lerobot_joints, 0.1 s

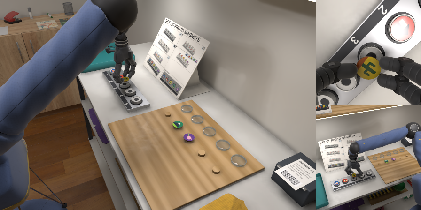R joints 127 3 -108 97 -69 35 143, 671 185 62, 0 0 -100, 75 66 0, 31, tips 0 -29 159, 15 25 160, -15 25 160. Torso joints 372. Base. Camera 338 -868 672, 36 74 -57, 90 -44 0
{"j1.pos": 127.3, "j2.pos": 2.5, "j3.pos": -108.4, "j4.pos": 96.6, "j5.pos": -69.1, "j6.pos": 34.7, "j7.pos": 143.5, "grip.pos": 21, "thumb_x.pos": 0.0, "thumb_y.pos": -28.6, "thumb_z.pos": 158.6, "index_x.pos": 15.2, "index_y.pos": 25.3, "index_z.pos": 160.0, "middle_x.pos": -15.2, "middle_y.pos": 25.4, "middle_z.pos": 160.3, "t1.pos": 371.8, "forward.pos": 0.0, "left.pos": 0.0, "turn_left.pos": 0.0}

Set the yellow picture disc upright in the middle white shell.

{"j1.pos": 125.3, "j2.pos": 2.2, "j3.pos": -107.3, "j4.pos": 96.4, "j5.pos": -69.5, "j6.pos": 33.0, "j7.pos": 151.4, "grip.pos": 11, "thumb_x.pos": 0.0, "thumb_y.pos": -25.7, "thumb_z.pos": 157.6, "index_x.pos": 15.2, "index_y.pos": 23.5, "index_z.pos": 159.4, "middle_x.pos": -15.2, "middle_y.pos": 23.5, "middle_z.pos": 159.5, "t1.pos": 372.3, "forward.pos": 0.0, "left.pos": 0.0, "turn_left.pos": 0.0}
